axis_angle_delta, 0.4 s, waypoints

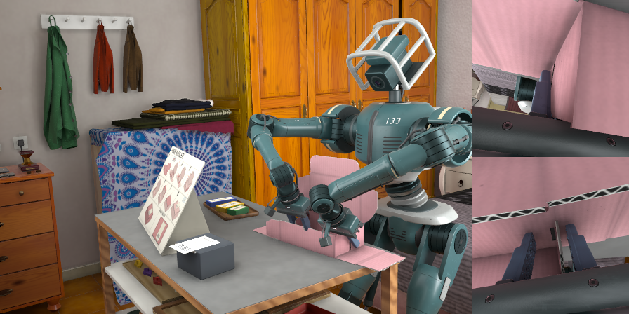R 378 -92 18, -42 -4 -91, 13 -99 -1, 38. L 371 111 23, -66 -4 -75, 6 -100 0, 2. Base. Camera 1399 977 503, -58 -80 -16, -81 59 -5

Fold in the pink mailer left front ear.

right position: 0.3 -0.3 0.2; rotation: -0.57 -0.82 0.02 0.9; gripper: 5.1
left position: 0.0 0.3 -0.3; rotation: 0.15 0.98 0.10 0.6; gripper: 0.0
base: 0.0 0.0 0.0
